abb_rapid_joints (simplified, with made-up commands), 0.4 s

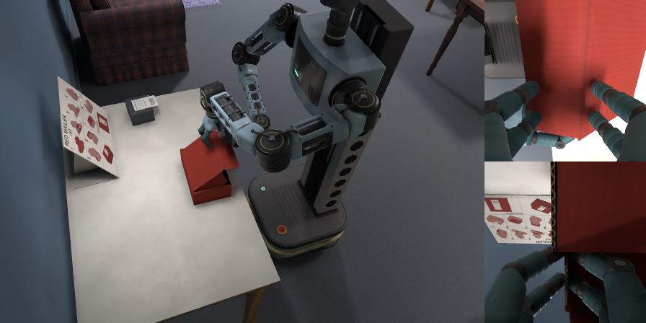R joints 28 35 -97 105 -61 -86 19, 429 -98 745, 100 -1 -9, 1 100 -3, 0, tips 19 -6 131, 19 7 131, -19 7 130, -19 -6 131. L joints 80 11 -93 90 83 -86 -102, 409 -33 813, -6 0 -100, 100 -3 -6, 52, tips 19 34 131, 19 -34 131, -19 -35 131, -19 34 131. Torso joints 623. Base. Camera 675 833 1839, -24 -57 -79, -94 33 5
T_ROB_R: MoveAbsJ [28.2,34.6,-97.4,104.6,-60.7,-86.2,19.2], v10, fine, tool0;
T_ROB_R: g_MoveTo 0.0;
T_ROB_R: Set_thumb [18.7,-5.8,131.0];
T_ROB_R: Set_index [18.6,7.2,130.8];
T_ROB_R: Set_middle [-18.6,7.1,130.1];
T_ROB_R: Set_ring [-18.6,-6.2,130.7];
T_ROB_L: MoveAbsJ [79.8,11.0,-92.6,90.5,83.1,-86.2,-101.9], v10, fine, tool0;
T_ROB_L: g_MoveTo 52.0;
T_ROB_L: Set_thumb [18.7,34.0,131.1];
T_ROB_L: Set_index [18.6,-34.2,131.1];
T_ROB_L: Set_middle [-18.6,-34.5,131.2];
T_ROB_L: Set_ring [-18.6,34.3,131.3];
Set_torso [623.3];
Set_base [0.0,0.0,0.0];

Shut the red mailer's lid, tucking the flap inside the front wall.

T_ROB_R: MoveAbsJ [24.9,35.8,-99.6,108.8,-64.5,-90.5,17.4], v60, fine, tool0;
T_ROB_R: g_MoveTo 11.0;
T_ROB_R: Set_thumb [18.7,-15.8,131.2];
T_ROB_R: Set_index [18.6,15.9,131.2];
T_ROB_R: Set_middle [-18.6,16.8,130.6];
T_ROB_R: Set_ring [-18.6,-15.2,130.9];
T_ROB_L: MoveAbsJ [78.3,9.9,-92.3,86.8,85.2,-86.6,-104.6], v40, fine, tool0;
T_ROB_L: g_MoveTo 52.1;
T_ROB_L: Set_thumb [18.8,33.3,131.0];
T_ROB_L: Set_index [18.6,-34.5,131.0];
T_ROB_L: Set_middle [-18.6,-34.8,131.0];
T_ROB_L: Set_ring [-18.6,34.4,131.2];
Set_base [0.1,0.0,0.0];
